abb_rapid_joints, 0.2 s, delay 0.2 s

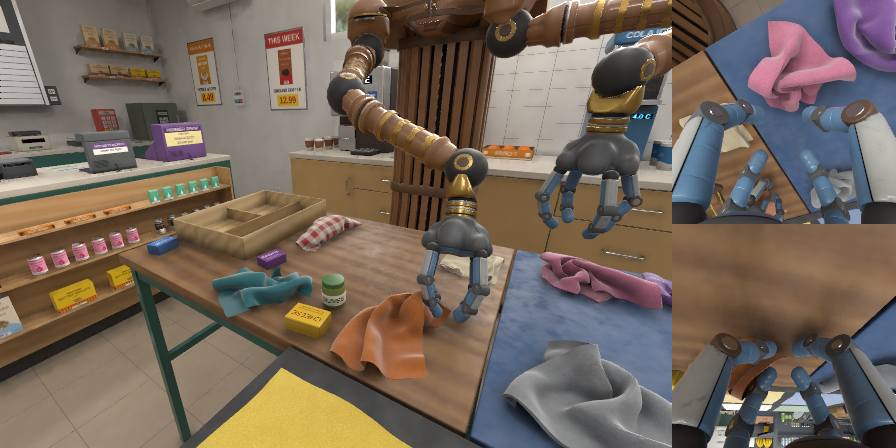R joints -15 70 -102 58 46 -60 34, 739 302 27, 49 10 -87, 45 82 35, 35, tips 0 -27 178, 27 0 178, 0 28 178, -28 0 178. L joints 86 93 -113 123 79 -69 -32, 481 486 159, 0 0 -100, -34 94 0, 72, tips 0 45 179, 45 0 179, 0 -46 179, -45 0 179. Torso joints 435. Base. Camera 1256 401 391, -77 -53 -36, -56 83 -2
T_ROB_R: MoveAbsJ [-14.9,69.7,-102.3,57.9,46.5,-59.8,34.2], vmax, fine, tool0;
T_ROB_R: g_MoveTo 35.2;
T_ROB_R: Set_thumb [0.0,-27.0,178.4];
T_ROB_R: Set_index [27.5,0.3,178.2];
T_ROB_R: Set_middle [0.0,27.7,178.2];
T_ROB_R: Set_ring [-27.6,0.2,178.2];
T_ROB_L: MoveAbsJ [86.4,92.7,-113.0,122.7,79.1,-68.9,-32.0], vmax, fine, tool0;
T_ROB_L: g_MoveTo 71.7;
T_ROB_L: Set_thumb [0.0,45.5,178.9];
T_ROB_L: Set_index [44.9,-0.1,178.8];
T_ROB_L: Set_middle [0.5,-45.8,178.5];
T_ROB_L: Set_ring [-45.3,-0.3,179.2];
Set_torso [435.4];
Set_base [0.0,0.0,0.0];

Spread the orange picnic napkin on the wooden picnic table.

T_ROB_R: MoveAbsJ [-14.0,69.8,-102.7,58.4,46.6,-59.5,34.1], vmax, fine, tool0;
T_ROB_R: g_MoveTo 21.4;
T_ROB_R: Set_thumb [0.0,-19.5,179.1];
T_ROB_R: Set_index [19.8,0.3,179.2];
T_ROB_R: Set_middle [0.0,20.3,179.1];
T_ROB_R: Set_ring [-20.0,0.2,179.2];
T_ROB_L: MoveAbsJ [86.4,92.8,-112.9,122.8,79.2,-69.0,-32.0], vmax, fine, tool0;
T_ROB_L: g_MoveTo 71.2;
T_ROB_L: Set_thumb [0.0,46.1,178.6];
T_ROB_L: Set_index [45.1,-0.1,178.9];
T_ROB_L: Set_middle [0.4,-46.3,178.4];
T_ROB_L: Set_ring [-45.1,-0.3,179.3];
Set_base [-0.1,0.2,0.0];
